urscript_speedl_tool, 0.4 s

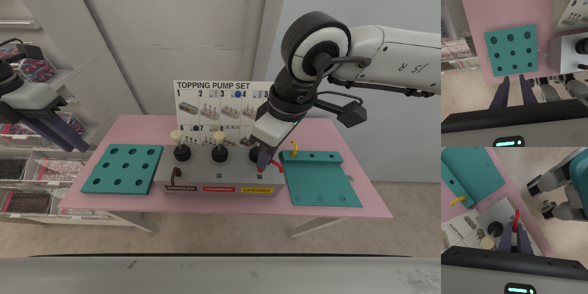R 113 327 203, 1 100 -1, -68 -1 -74, 13. L -384 306 240, 0 100 0, 100 0 -3, 28. Base. Head 0 52. Camera 513, 0 79 61, 100 0 0

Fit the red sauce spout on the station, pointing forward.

speedl(in_tool([-0.168, 0.153, 0.013, 0.01, -0.02, 1.41]), a=5) # right
rq_move(255) # right
speedl(in_tool([0.000, 0.000, 0.000, 0.00, 0.00, 0.00]), a=5) # left
rq_move(200) # left
set_base([0.000, 0.000, 0.000])
set_head([0.00, 0.00])
